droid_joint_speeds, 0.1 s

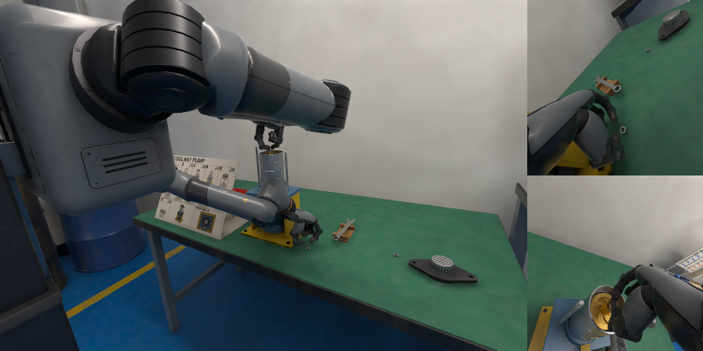R joints 70 30 -67 104 40 -108 106, 574 8 309, 1 -1 -100, 88 -48 1, 1, tips 16 34 107, 25 57 109, 6 45 63, -14 43 57. L joints 39 7 -75 72 4 -59 68, 522 -143 22, 1 1 -100, -94 33 0, 8, tips 18 -29 107, 26 -64 108, 6 -44 75, -13 -40 67. Torso joints 680. Base. Camera -94 -499 456, 74 61 -27, 62 -78 -8

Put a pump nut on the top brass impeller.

[0.00, 0.00, 0.00, 0.00, 0.00, 0.00, 0.00, 1.00, 0.000, 0.000, 0.000, 0.000, 0.000, 0.000, 0.000, 0.000, 0.000, 0.000, 0.000, 0.000, 0.00, -0.03, -0.04, -0.08, 0.01, 0.10, -0.05, 0.92, 0.000, 0.000, 0.000, 0.000, 0.000, 0.000, 0.000, 0.000, 0.000, 0.000, 0.000, 0.000, 0.000, 0.000, 0.000, 0.00]
